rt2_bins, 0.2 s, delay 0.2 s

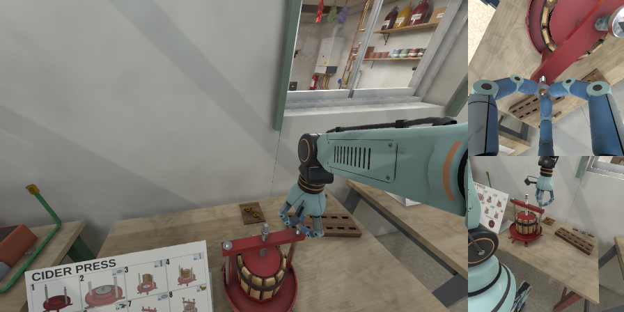R 337 -48 278, 1 -1 -100, 98 22 1, 18, tips 0 -22 133, 12 7 133, -14 8 132. Base. Camera 65 193 693, 85 -16 -50, -18 -98 0

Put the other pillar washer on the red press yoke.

0 128 129 124 128 128 128 248 128 128 128 128 128 128 128 128 128 128 128 128
